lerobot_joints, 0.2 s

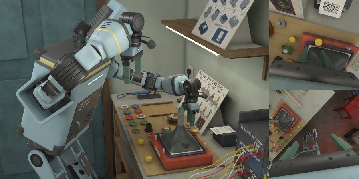R joints 148 37 -84 96 -56 113 -112, 403 -182 526, 0 0 -100, 0 -100 0, 110. L joints 75 39 -48 87 -119 103 67, 546 297 134, 1 0 -100, 54 -84 1, 42. Torso joints 451. Base. Camera 844 -1352 926, -33 88 -34, 94 34 -2
{"right_j1.pos": 148.0, "right_j2.pos": 37.1, "right_j3.pos": -84.3, "right_j4.pos": 96.0, "right_j5.pos": -55.6, "right_j6.pos": 112.6, "right_j7.pos": -112.5, "right_grip.pos": 100, "left_j1.pos": 74.9, "left_j2.pos": 39.3, "left_j3.pos": -48.1, "left_j4.pos": 87.2, "left_j5.pos": -118.9, "left_j6.pos": 103.2, "left_j7.pos": 66.5, "left_grip.pos": 38, "t1.pos": 451.2, "forward.pos": 0.0, "left.pos": 0.0, "turn_left.pos": 0.0}

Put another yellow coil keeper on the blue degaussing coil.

{"right_j1.pos": 147.8, "right_j2.pos": 37.1, "right_j3.pos": -84.4, "right_j4.pos": 96.0, "right_j5.pos": -55.7, "right_j6.pos": 112.5, "right_j7.pos": -112.5, "right_grip.pos": 100, "left_j1.pos": 74.6, "left_j2.pos": 46.7, "left_j3.pos": -51.4, "left_j4.pos": 99.8, "left_j5.pos": -112.2, "left_j6.pos": 103.0, "left_j7.pos": 74.6, "left_grip.pos": 41, "t1.pos": 451.8, "forward.pos": 0.0, "left.pos": 0.0, "turn_left.pos": 0.0}
